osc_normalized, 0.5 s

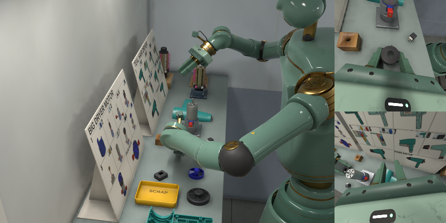R 540 -245 178, 69 38 -61, 48 -88 0, 24. L 481 72 20, -15 -76 -63, -98 20 -1, 47. Base. Camera 384 1412 851, 11 -88 -46, -99 -14 3

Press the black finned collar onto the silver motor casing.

[0.000, 0.000, 0.000, 0.000, 0.000, 0.000, 0.56, -0.001, -0.007, 0.116, 0.005, 0.004, 0.000, 0.33, 0.000, 0.000, 0.000]
